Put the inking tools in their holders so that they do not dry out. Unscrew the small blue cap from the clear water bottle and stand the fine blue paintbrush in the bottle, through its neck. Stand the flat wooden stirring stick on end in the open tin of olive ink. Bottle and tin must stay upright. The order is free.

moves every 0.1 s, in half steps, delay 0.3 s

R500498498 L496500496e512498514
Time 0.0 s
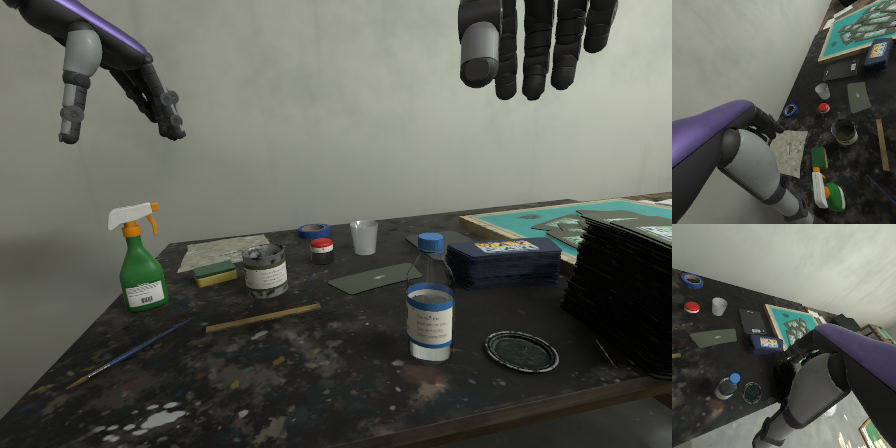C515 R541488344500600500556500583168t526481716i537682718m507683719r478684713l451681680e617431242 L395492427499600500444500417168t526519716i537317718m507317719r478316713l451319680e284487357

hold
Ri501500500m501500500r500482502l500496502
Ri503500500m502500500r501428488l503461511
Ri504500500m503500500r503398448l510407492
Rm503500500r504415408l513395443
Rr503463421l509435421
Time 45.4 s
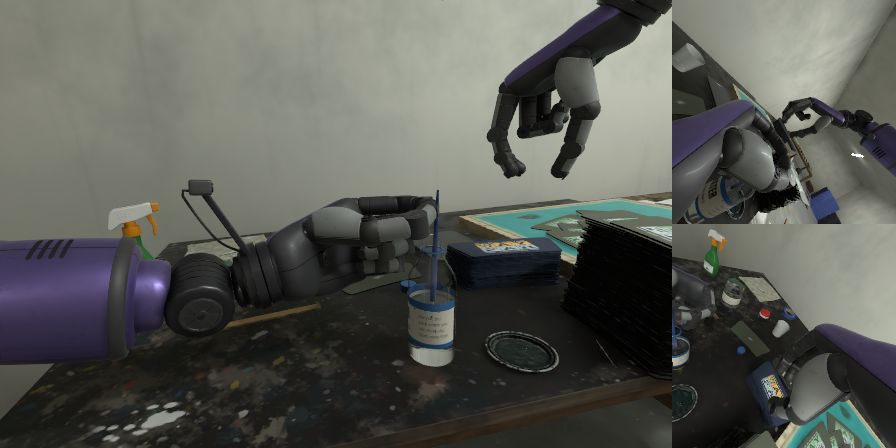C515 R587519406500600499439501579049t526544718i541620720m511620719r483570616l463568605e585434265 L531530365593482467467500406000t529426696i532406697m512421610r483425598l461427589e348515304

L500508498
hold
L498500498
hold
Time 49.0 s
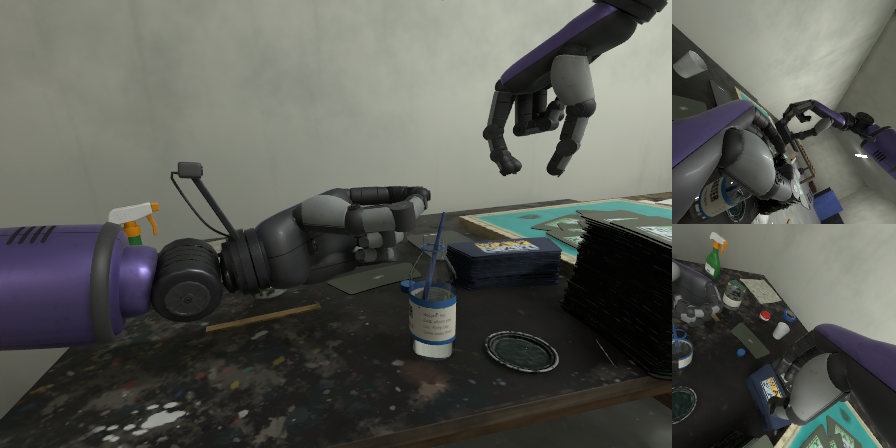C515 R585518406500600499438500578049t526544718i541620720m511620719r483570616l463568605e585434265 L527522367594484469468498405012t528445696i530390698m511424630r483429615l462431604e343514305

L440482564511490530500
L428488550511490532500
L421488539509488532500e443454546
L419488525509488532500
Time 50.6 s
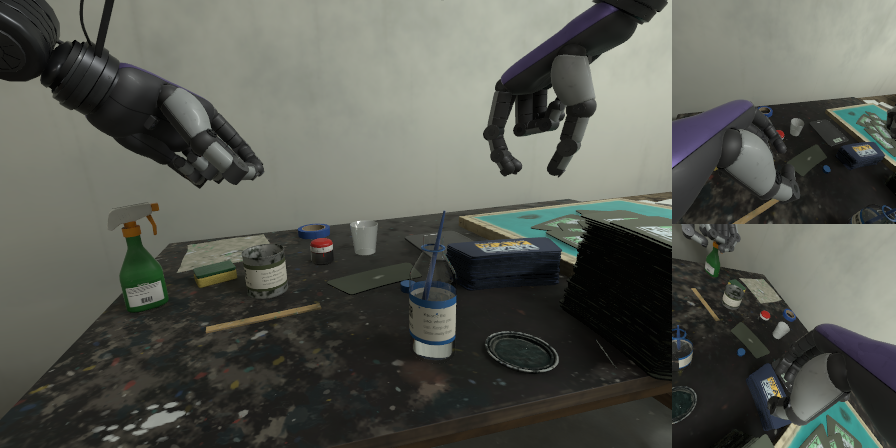C515 R586518406500600499438501579049t526544718i541620720m511620719r483570616l463568605e585434265 L461517397567574504506500400013t529446696i530390698m511424630r483429615l462431604e293474332

L470580487495490538500e581550521
L474582485493488538500e589556517
L476584487491488538500e595556517
L478584487491488538500e599554515
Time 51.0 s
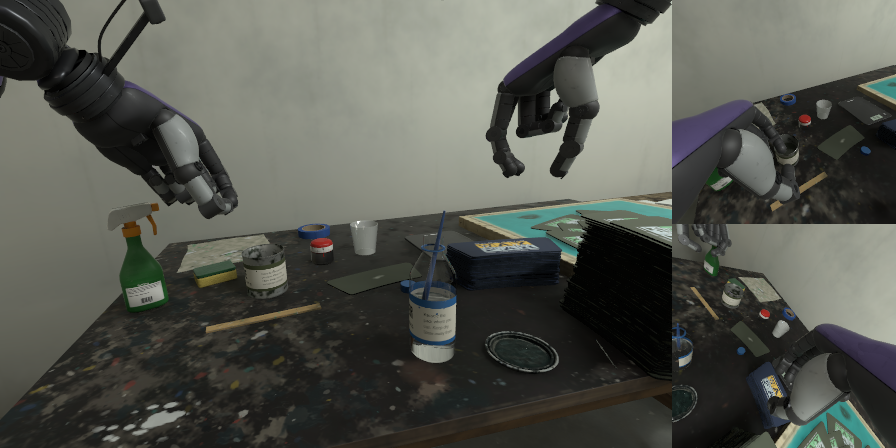C515 R587519406500600499439501579049t526544718i541620720m511620719r483570616l463568605e585434265 L449532396544589507515500401013t529446696i530390698m511424630r483429615l462431604e297475335

L480586487491488538500e600552513
L484588491491490534500e598546511
L490590492491490530500e592542507
L494592492493494522500e574534498
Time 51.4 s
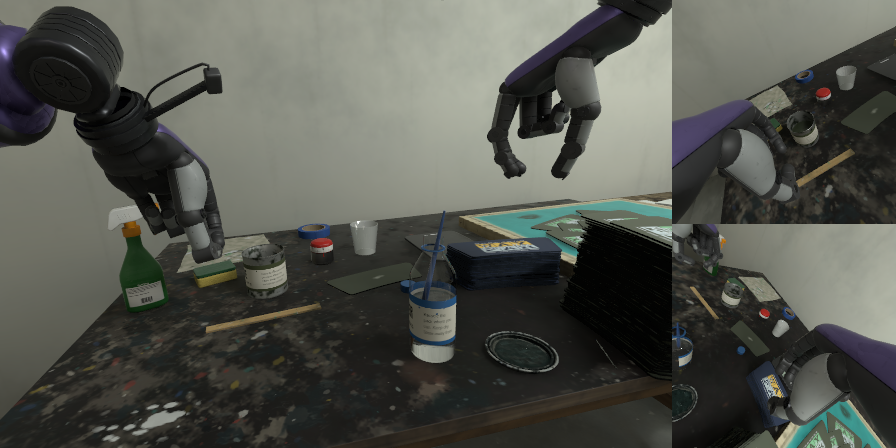C515 R587520406500600499439501579049t526544718i541620720m511620719r483570616l463568605e585434265 L441550394518598505525500403013t529446696i530390698m511424630r483429615l462431604e311485336

L498590494e548526490
L500568496
L498532496
hold
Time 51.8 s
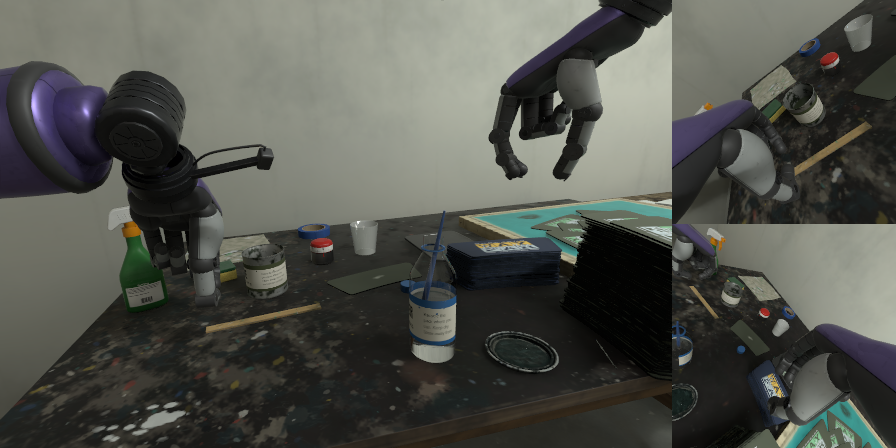C515 R588520405500600499439501580049t526544718i541620720m511620719r483570616l463568605e585434264 L437570393499600499531499405013t529446696i530390698m511424630r483429615l462431604e326493336

L502496496
hold
L500500498
L500504500
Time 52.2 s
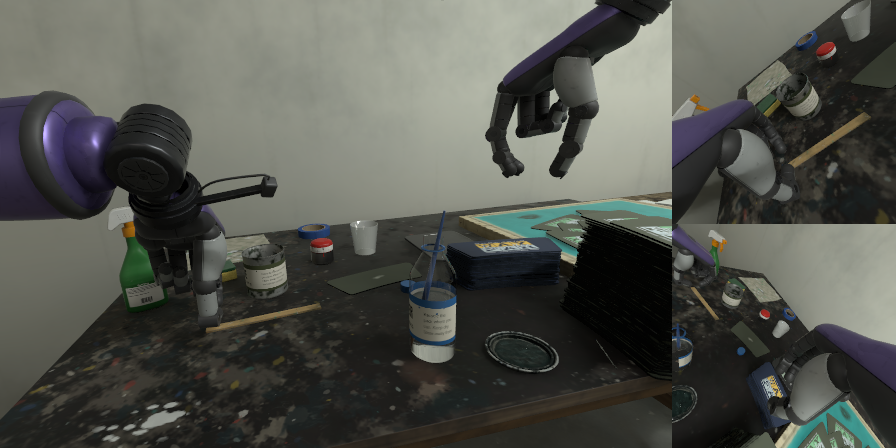C515 R586519406500600499439501579049t526544718i541620720m511620719r483570616l463568605e585434265 L437577392499600499530500405013t529446696i530390698m511424630r483429615l462431604e327495334

L500520500502500498500
L502534502
L500534500
L500524500
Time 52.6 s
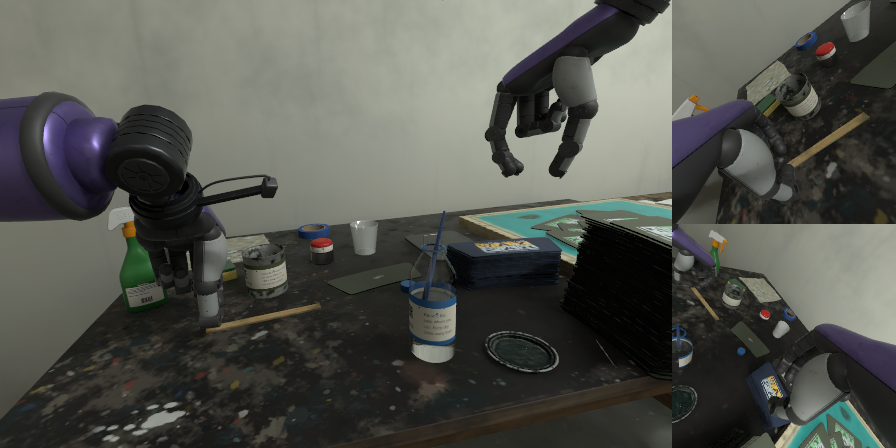C515 R586519406500600499438501579049t526544718i541620720m511620719r483570616l463568605e585434265 L437577393499600500530500405013t529446696i530390698m511424630r483429615l462431604e327495334

L500516500
L498512498
L498510496
Li499499501
